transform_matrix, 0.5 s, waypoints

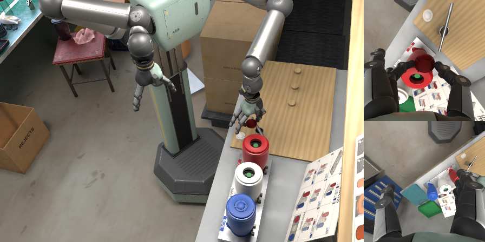R 383 -351 1367, -1 0 -100, 0 100 0, 126, tips 0 -75 145, 23 74 147, 0 74 147, -23 74 147. L 525 1 1045, -1 0 -100, 32 95 0, 40, tips 0 31 145, 23 -85 142, 0 -27 146, -23 -77 145. Base. Camera 1227 -748 2300, -56 33 -76, 62 77 -12
right matrix: -1.000 0.000 -0.010 0.383 0.000 1.000 -0.004 -0.351 0.010 -0.004 -1.000 1.367; gripper: 0.126; thumb: 0.000 -0.075 0.145; index: 0.023 0.074 0.147; middle: 0.000 0.074 0.147; ring: -0.023 0.074 0.147
left matrix: -0.948 0.317 -0.009 0.525 0.317 0.948 -0.001 0.001 0.008 -0.003 -1.000 1.045; gripper: 0.040; thumb: 0.000 0.031 0.145; index: 0.023 -0.085 0.142; middle: 0.000 -0.027 0.146; ring: -0.023 -0.077 0.145
base: 0.000 0.000 0.000

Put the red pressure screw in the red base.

right matrix: -1.000 0.000 -0.011 0.383 0.000 1.000 -0.001 -0.352 0.011 -0.001 -1.000 1.367
left matrix: -0.948 0.317 0.000 0.597 0.317 0.948 0.003 -0.043 0.001 0.003 -1.000 1.033; gripper: 0.026; thumb: 0.000 0.022 0.143; index: 0.023 -0.080 0.144; middle: 0.000 -0.016 0.143
